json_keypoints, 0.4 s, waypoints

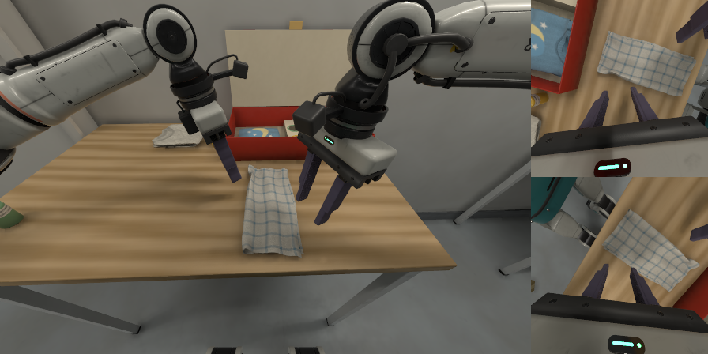R 369 -91 890, -1 10 -99, 89 46 3, 51. L 481 83 891, 5 -19 -98, -90 -44 4, 52. Base. Head 0 43. Camera 153 0 1169, 73 0 -68, 0 -100 0
{"right": {"points": [370.6, -103.4, 1009.8, 337.6, -107.6, 889.2, 400.3, -75.0, 891.6]}, "left": {"points": [475.2, 105.9, 1009.1, 449.0, 67.5, 892.8, 513.7, 99.2, 890.1]}, "base": [0.0, 0.0, 0.000], "head": [-0.001, 0.749]}

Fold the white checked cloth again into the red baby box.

{"right": {"points": [397.2, -110.0, 999.5, 360.9, -99.3, 879.8, 432.8, -83.3, 882.0]}, "left": {"points": [451.7, 92.6, 1000.5, 418.4, 65.0, 882.5, 492.0, 80.5, 882.0]}, "base": [0.1, 0.0, 0.000]}
